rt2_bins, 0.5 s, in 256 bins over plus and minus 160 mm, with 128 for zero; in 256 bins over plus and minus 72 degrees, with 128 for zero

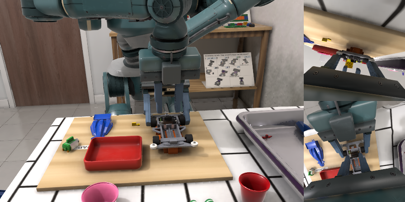R 510 -81 73, -20 4 -98, 20 98 0, 27. L 496 -78 35, 78 -18 -60, 22 98 -1, 74. Base. Camera 982 -233 283, -90 22 -37, 25 97 -3

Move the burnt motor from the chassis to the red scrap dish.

0 128 128 115 128 128 128 193 128 128 128 128 128 128 102 128 128 128
